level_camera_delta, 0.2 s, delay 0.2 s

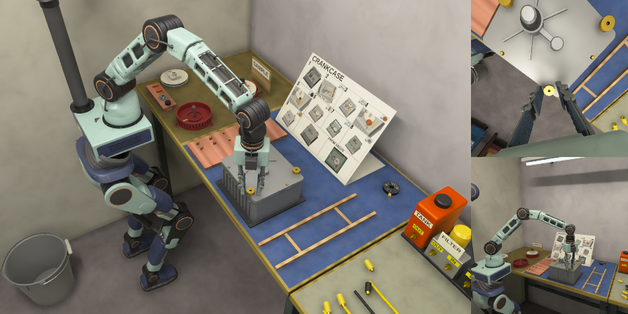R 47 927 822, 1 100 0, 100 -1 -9, 34. Base. Camera 1061, 0 70 72, 100 0 0

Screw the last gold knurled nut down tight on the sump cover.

R500500500500418500480 B500500500
